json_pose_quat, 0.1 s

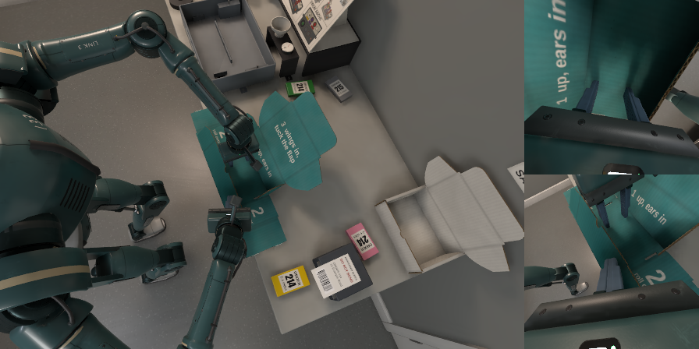R 424 -108 858, 24 70 -67, 95 -32 1, 0. L 495 21 815, 0 2 -100, -100 -4 0, 45. Base. Camera 378 -329 1682, 18 30 -94, 93 -36 7
{"right": {"position": [0.424, -0.108, 0.858], "rotation": [0.231, -0.741, -0.536, -0.332], "gripper": 0.000}, "left": {"position": [0.495, 0.021, 0.815], "rotation": [0.007, -0.720, 0.694, 0.008], "gripper": 0.045}, "base": [0.000, 0.000, 0.000]}

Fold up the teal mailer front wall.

{"right": {"position": [0.395, -0.131, 0.855], "rotation": [0.210, -0.769, -0.506, -0.329]}, "left": {"position": [0.493, 0.022, 0.804], "rotation": [0.005, -0.717, 0.697, 0.014], "gripper": 0.046}}
